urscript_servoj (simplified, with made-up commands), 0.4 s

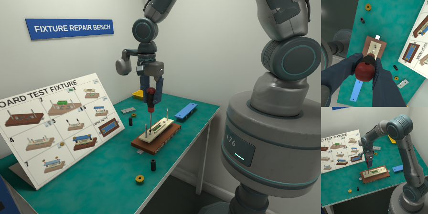R joints 29 24 121 0 35 110, 429 -218 209, 1 0 -100, 65 -76 0, 30. Torso joints 258. Base. Camera 589 408 483, -29 -85 -43, -95 32 0
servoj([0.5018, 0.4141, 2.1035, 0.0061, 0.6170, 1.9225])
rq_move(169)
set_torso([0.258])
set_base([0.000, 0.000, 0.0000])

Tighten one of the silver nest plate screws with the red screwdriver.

servoj([0.4942, 0.4054, 2.1114, 0.0095, 0.6195, 1.0369])
rq_move(195)
set_base([0.000, 0.000, -0.0004])
